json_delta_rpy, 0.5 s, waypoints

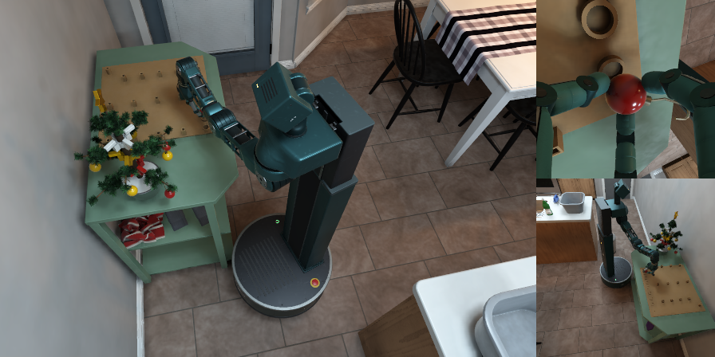R 117 -566 883, -27 28 -92, -49 78 38, 33, tips 0 -25 152, 22 12 153, -22 12 152. Base. Camera 407 507 2048, -27 -46 -85, -88 48 2

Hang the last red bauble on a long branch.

{"arm": {"position": {"x": 0.1, "y": 0.4, "z": 25.0}, "rotation": {"roll": 0.1, "pitch": 0.0, "yaw": 0.0}, "grip": 0.12, "thumb": {"thumb_x": 0.0, "thumb_y": 8.0, "thumb_z": -3.0}, "index": {"index_x": -11.5, "index_y": -6.4, "index_z": -5.1}, "middle": {"middle_x": 12.0, "middle_y": -7.0, "middle_z": -5.0}}, "base": {"forward": -0.1, "left": 0.0, "turn_left": 0.0}}
